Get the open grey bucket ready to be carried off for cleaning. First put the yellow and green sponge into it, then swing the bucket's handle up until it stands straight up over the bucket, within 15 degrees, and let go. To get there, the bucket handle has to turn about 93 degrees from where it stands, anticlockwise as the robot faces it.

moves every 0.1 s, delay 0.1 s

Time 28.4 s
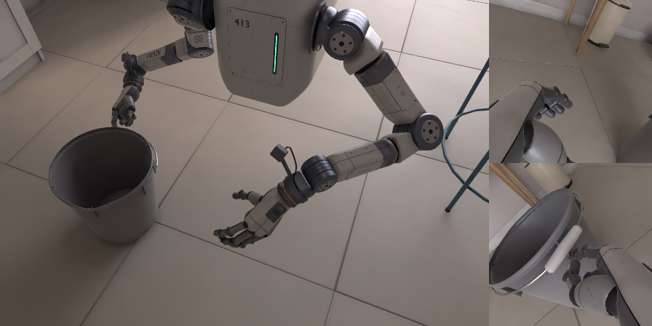C551 R417710464556531423417518447000t533578595i529610621m505540564r490538558l478537554e468665506 L493681364427559535535488593084t515503624i521404625m504404625r488403622l472403606e598654400

R500487500
R500486500
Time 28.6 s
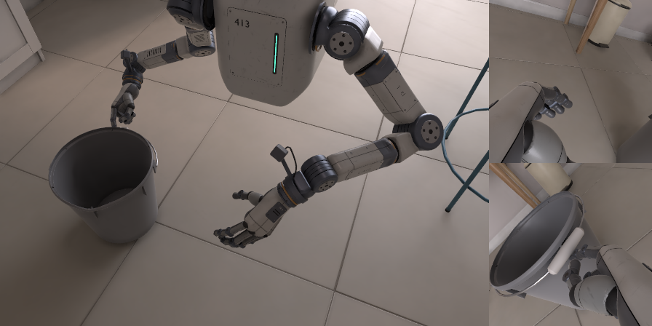C551 R417708464556531423417518447000t533578595i528610621m505540564r490538558l478537554e469664507 L493681364427559535535488593084t515503624i521404625m504404625r488403622l472403606e598654400

R500486499i501500500
R500486498
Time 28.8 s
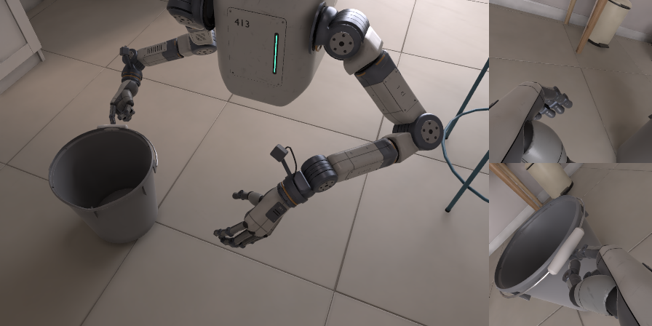C551 R417705464556531423417518447000t533578595i528610621m505540564r490538558l478537554e471663507 L493681364427559535535488593084t515503624i521404625m504404625r488403622l472403606e598654400

R500485497500499501500
R499482497501498502500
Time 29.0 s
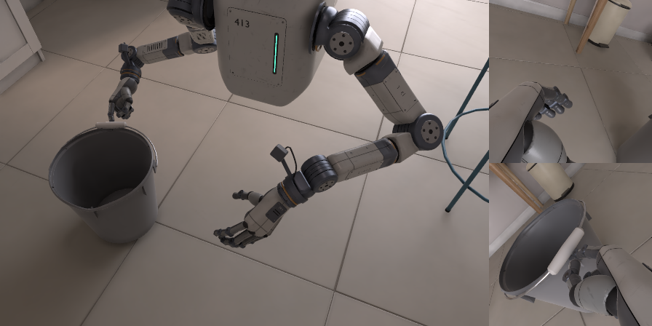C551 R417701464556532423417518447000t533578595i528610621m505540564r490538558l478537554e472662509 L493681364427559535535488593084t515503624i521404625m504404625r488403622l472403606e598654400

R498478496502496503500
R497475493504493506500
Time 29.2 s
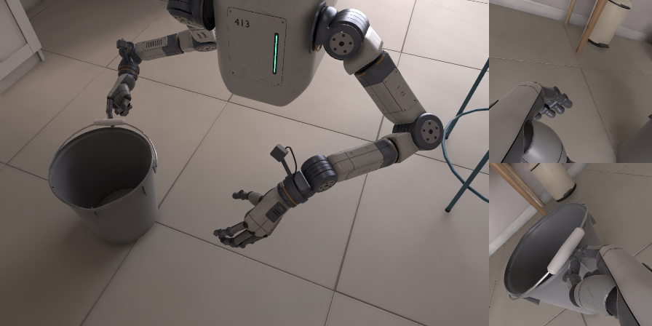C551 R417697463557533425418517446000t533578595i528610621m505540564r490538558l478537554e473662509 L493681364427559535535488593084t515503624i521404625m504404625r488403622l472403606e598654400

R497474490505490509500i501501500
R497476488506489510500
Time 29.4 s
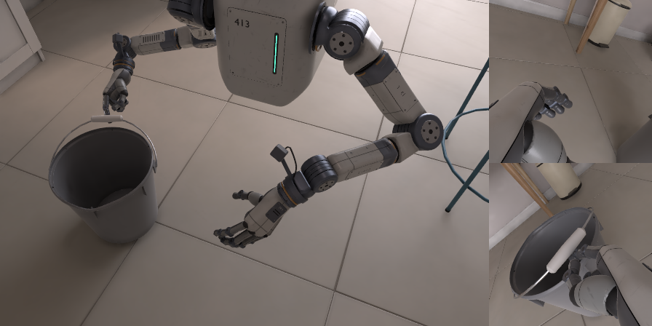C551 R416692462559539429420515442000t533578595i529610621m505540564r490538558l478537554e472660511 L493681364427559535535488593084t515503624i521404625m504404625r488403622l472403606e598654400

R498478486506488510500
R497480485506488510500
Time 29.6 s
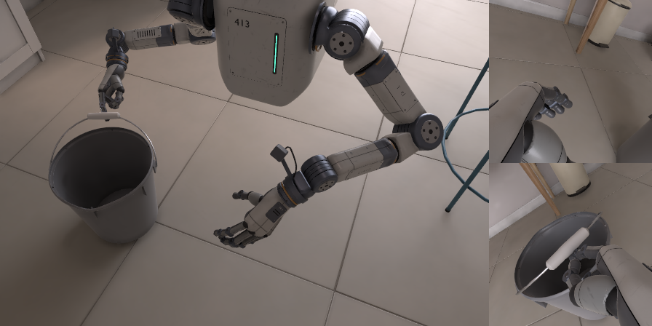C551 R415687459561547437424512436000t533578595i529610621m505540564r490538558l478537554e470659513 L493681364427559535535488593084t515503624i521404625m504404625r488403622l472403606e598654400

R497483485506488510500
R496485485507488510500
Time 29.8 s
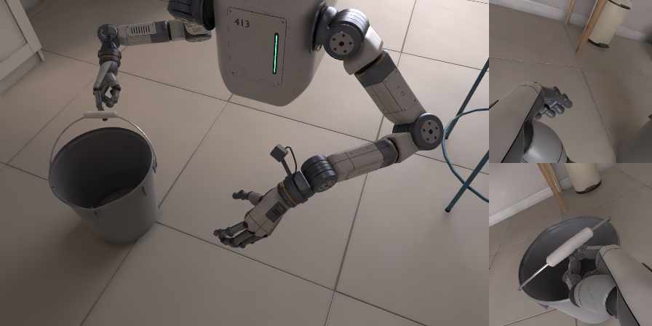C551 R415683456563556447431510428000t533578595i529610621m505540564r490538558l478537554e465657515 L493681364427559535535488593084t515503624i521404625m504404625r488403622l472403606e598654400

R496485484507488510500
R495485484506488510500
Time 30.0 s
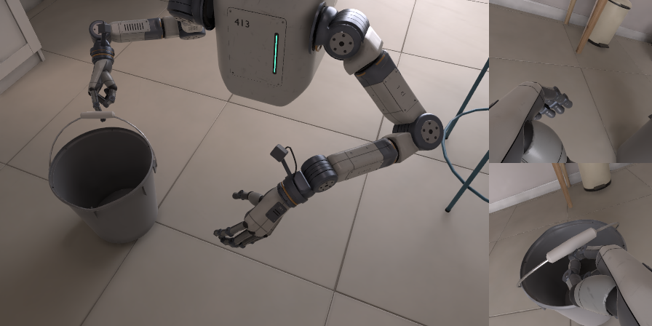C551 R414680453563562454436509424000t533578595i529610621m505540564r490538558l478537554e462656515 L493681364427559535535488593084t515503624i521404625m504404625r488403622l472403606e598654400

R495485483506488511500
R494486480507488511500i500501499
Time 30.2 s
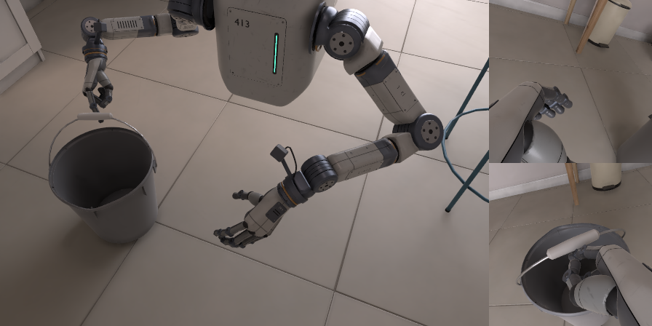C551 R413677450562569463442508419000t533578595i529610621m505540564r490538558l478537554e457654515 L493681364427559535535488593084t515503624i521404625m504404625r488403622l472403606e598654400

R494487478506489510500
R494489477505490509500i500500499
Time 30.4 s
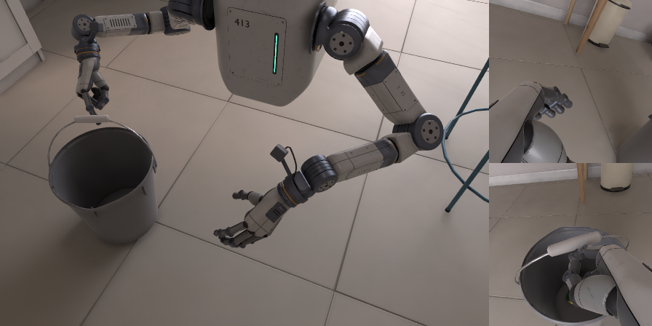C551 R411674445558577474451508413000t533578595i529611621m505540564r490538558l478537554e448651514 L493681364427559535535488593084t515503624i521404625m504404625r488403622l472403606e598654400

R495492478505491508500i500499500
R497494481504494506500
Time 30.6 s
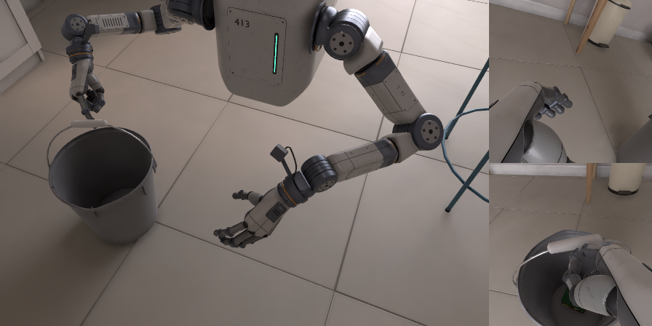C551 R410673441556580480455509411000t533578595i529610621m505540564r490538558l478537554e445650514 L493681364427559535535488593084t515503624i521404625m504404625r488403622l472403606e598654400

R498497485502496504500
R499499489501498502500
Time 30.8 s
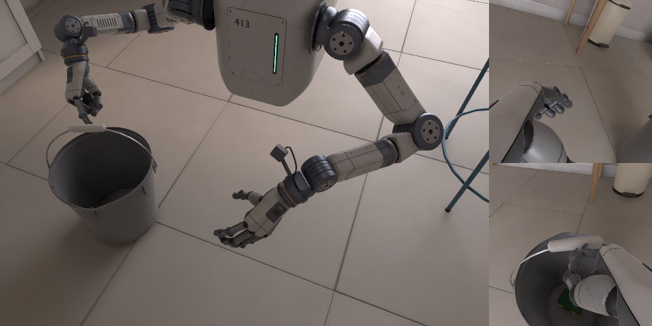C551 R409672438553583484459509409000t533578595i529610621m505540564r490538558l478537554e440649512 L493681364427559535535488593084t515503624i521404625m504404625r488403622l472403606e598654400

R499499493501499501500
hold
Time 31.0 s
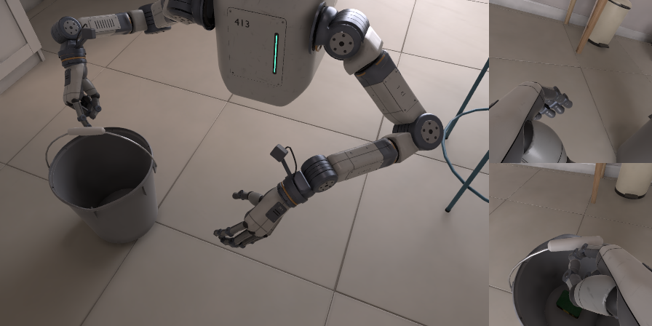C551 R409671435552584486460510409000t533578595i529610621m505540564r490538558l478537554e437648511 L493681364427559535535488593084t515503624i521404625m504404625r488403622l472403606e598654400

R500500499
hold
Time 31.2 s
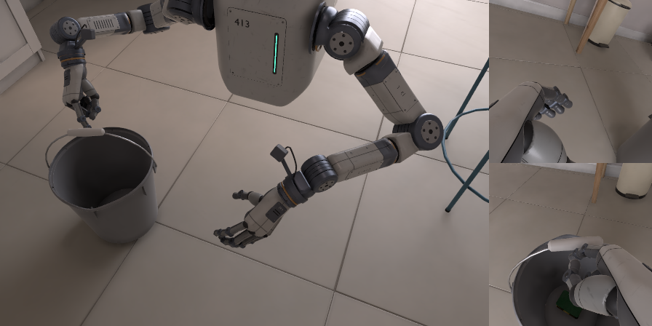C551 R409671435552584486460510409000t533578595i529610621m505540564r490538558l478537554e436648510 L493681364427559535535488593084t515503624i521404625m504404625r488403622l472403606e598654400

hold
R500499506
R499498514
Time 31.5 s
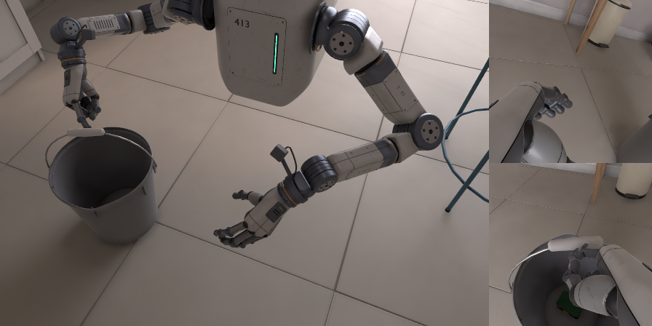C551 R409672435552584486460510409000t533578595i529610621m505540564r490538558l478537554e436648510 L493681364427559535535488593084t515503624i521404625m504404625r488403622l472403606e598654400

R500495522
R500490527
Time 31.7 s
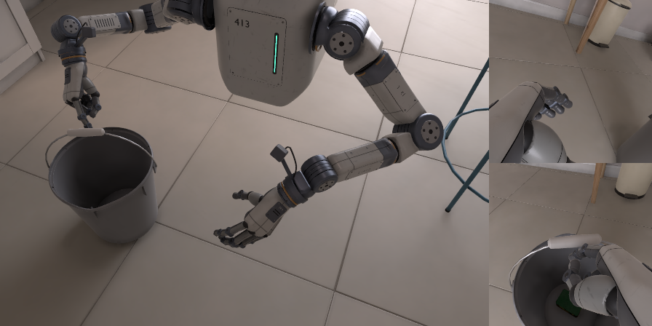C551 R409671438552584486460510409000t533578595i529610621m505540564r490538558l478537554e438648511 L493681364427559535535488593084t515503624i521404625m504404625r488403622l472403606e598654400

R500481530
R500475531
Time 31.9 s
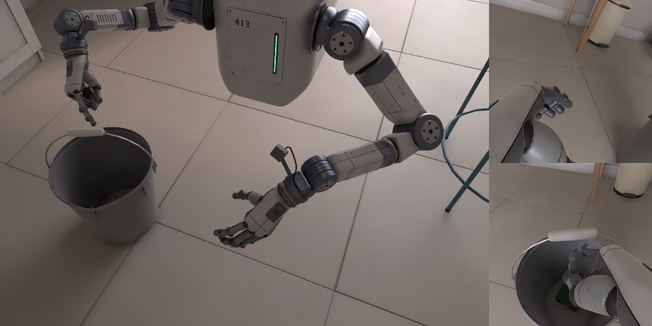C551 R409669443552584486460509409000t533578595i529610621m505540564r490538558l478537554e441648513 L493681364427559535535488593084t515503624i521404625m504404625r488403622l472403606e598654400

R500473527
R500475521
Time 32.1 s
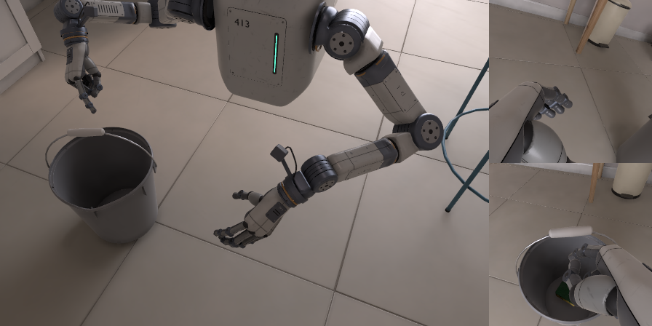C551 R409664450552584486460509409000t533578595i529610621m505540564r490538558l478537554e442647515 L493681364427559535535488593084t515503624i521404625m504404625r488403622l472403606e598654400

R499479514e497491505
R499485509e497492504
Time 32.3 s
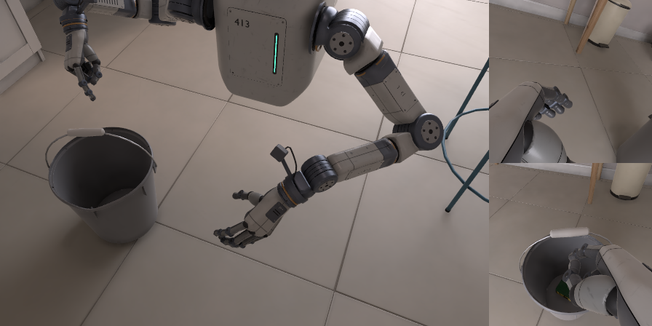C551 R409658455552584486460509409000t533578595i529610621m505540564r490538558l478537554e443645516 L493681364427559535535488593084t515503624i521404625m504404625r488403622l472403606e598654400

R500492505
hold
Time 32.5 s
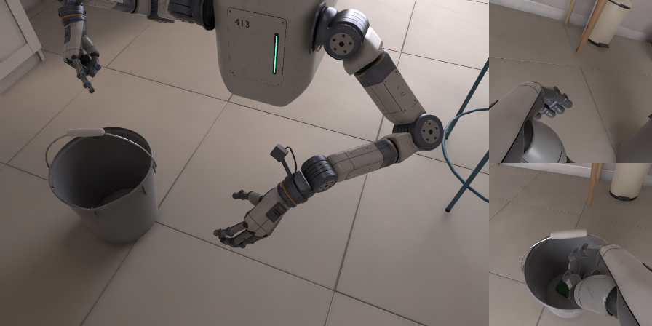C551 R409654458552584486460510409000t533578595i529610621m505540564r490538558l478537554e442643518 L493681364427559535535488593084t515503624i521404625m504404625r488403622l472403606e598654400

hold
hold
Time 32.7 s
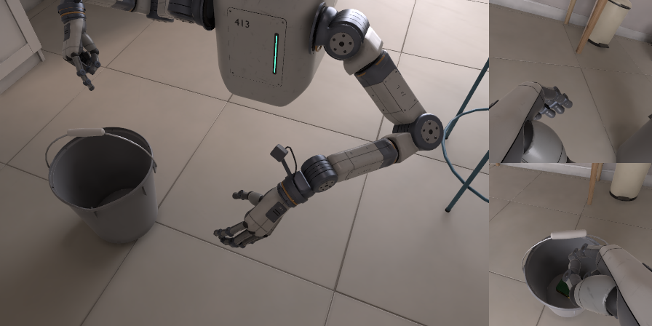C551 R409654458552584486460510409000t533578595i529610621m505540564r490538558l478537554e442643518 L493681364427559535535488593084t515503624i521404625m504404625r488403622l472403606e598654400

hold
hold
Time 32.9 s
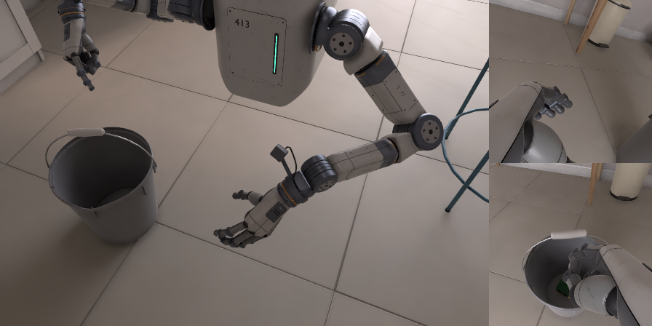C551 R409654458552584486460510409000t533578595i529610621m505540564r490538558l478537554e442643517 L493681364427559535535488593084t515503624i521404625m504404625r488403622l472403606e598654400

hold
hold
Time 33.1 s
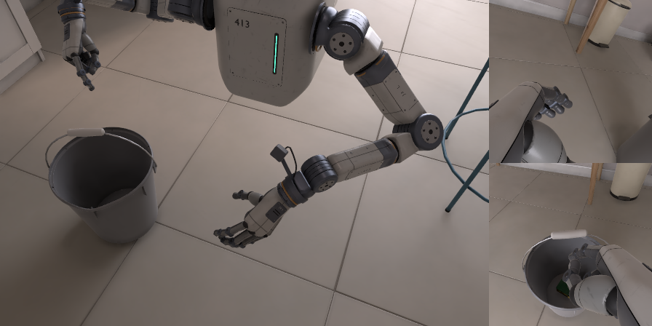C551 R409654458552584486460510409000t533578595i529610621m505540564r490538558l478537554e442643517 L493681364427559535535488593084t515503624i521404625m504404625r488403622l472403606e598654400

hold
hold
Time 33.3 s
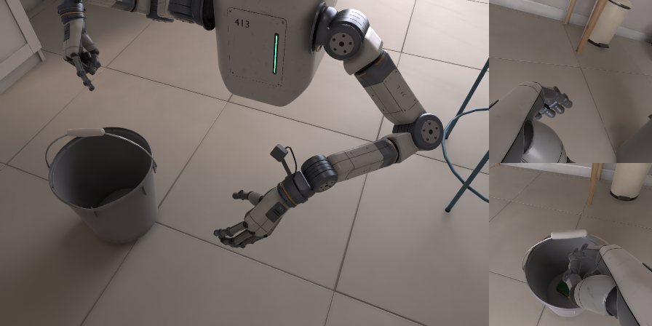C551 R409654458552584486460510409000t533578595i529610621m505540564r490538558l478537554e442643517 L493681364427559535535488593084t515503624i521404625m504404625r488403622l472403606e598654400

done
